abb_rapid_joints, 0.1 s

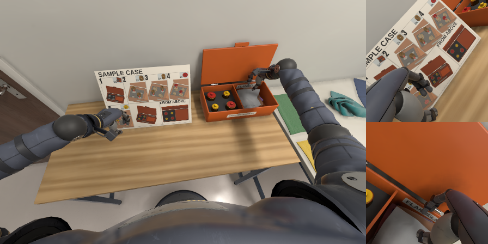R joints 37 44 -23 65 49 -56 0, 649 -469 963, 1 0 -100, 100 -4 1, 39, tips 15 24 124, 24 69 125, 6 88 127, -10 40 66, -21 39 60. L joints 38 65 -61 128 36 -53 43, 454 200 1002, 8 -4 -100, -90 43 -9, 30, tips 15 -24 124, 24 -69 125, 6 -69 125, -10 -41 66, -21 -40 59. Torso joints 830. Base. Head -8 58. Camera 120 -10 1526, 52 -7 -85, -14 -99 0
T_ROB_R: MoveAbsJ [37.5,44.5,-23.3,64.8,49.0,-55.8,-0.2], vmax, fine, tool0;
T_ROB_R: g_MoveTo 39.3;
T_ROB_R: Set_thumb [14.8,24.4,124.3];
T_ROB_R: Set_index [23.8,69.3,125.3];
T_ROB_R: Set_middle [6.3,88.0,126.9];
T_ROB_R: Set_ring [-9.8,40.0,65.9];
T_ROB_R: Set_little [-21.1,38.7,59.9];
T_ROB_L: MoveAbsJ [37.9,65.5,-60.9,128.0,35.6,-52.7,42.5], vmax, fine, tool0;
T_ROB_L: g_MoveTo 30.4;
T_ROB_L: Set_thumb [15.0,-24.0,124.5];
T_ROB_L: Set_index [23.7,-69.5,125.5];
T_ROB_L: Set_middle [6.5,-69.3,125.0];
T_ROB_L: Set_ring [-9.6,-40.6,65.6];
T_ROB_L: Set_little [-21.2,-39.5,59.3];
Set_torso [829.6];
Set_base [0.0,0.0,0.0];
Set_head [-7.9,58.0];

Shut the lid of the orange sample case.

T_ROB_R: MoveAbsJ [34.3,47.3,-21.4,72.1,48.9,-56.4,3.4], vmax, fine, tool0;
T_ROB_R: g_MoveTo 33.9;
T_ROB_R: Set_thumb [14.9,23.7,124.3];
T_ROB_R: Set_index [23.8,69.4,125.3];
T_ROB_R: Set_middle [6.3,73.0,125.9];
T_ROB_R: Set_ring [-9.8,39.9,65.8];
T_ROB_R: Set_little [-20.8,38.7,59.9];
T_ROB_L: MoveAbsJ [37.9,65.5,-60.9,128.0,35.6,-52.7,42.6], vmax, fine, tool0;
T_ROB_L: Set_thumb [15.1,-23.4,124.6];
T_ROB_L: Set_index [23.7,-69.8,125.9];
T_ROB_L: Set_middle [6.5,-69.2,124.9];
T_ROB_L: Set_ring [-9.6,-40.7,65.8];
T_ROB_L: Set_little [-21.0,-39.5,59.3];
Set_base [-0.1,0.0,0.0];
